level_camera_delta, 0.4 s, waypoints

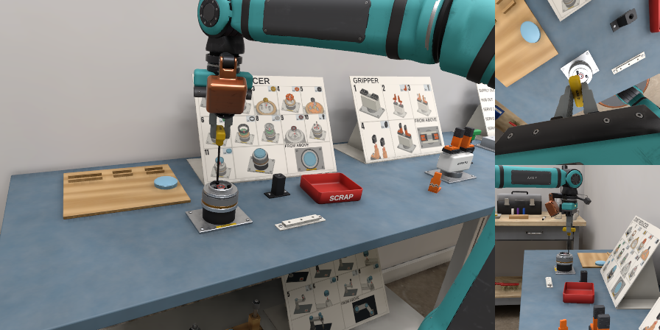R -39 214 708, 0 100 0, 99 0 14, 17. Camera 1258, 3 37 93, 100 -8 0

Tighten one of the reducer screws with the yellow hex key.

R500501500500590500483
